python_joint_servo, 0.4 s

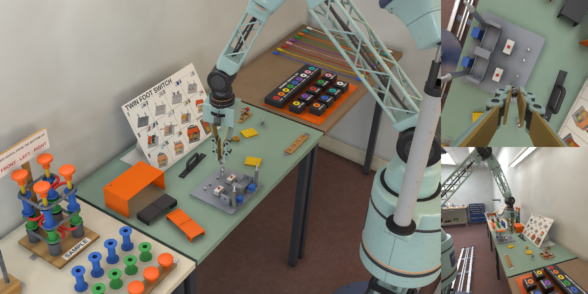R joints -14 38 118 -3 25 -88, 683 157 104, 1 -2 -100, 97 25 0, 14. Torso joints 154. Base. Camera -326 1623 1443, 46 -66 -59, -82 -57 1
arm.servo_j([-0.246, 0.656, 2.051, -0.051, 0.433, -1.529])
arm.gripper.move(0.014)
torso.move(0.154)
base.move(0.000, 0.000, 0.000)

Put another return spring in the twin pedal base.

arm.servo_j([-0.281, 0.701, 2.052, -0.011, 0.383, -1.532])
arm.gripper.move(0.012)
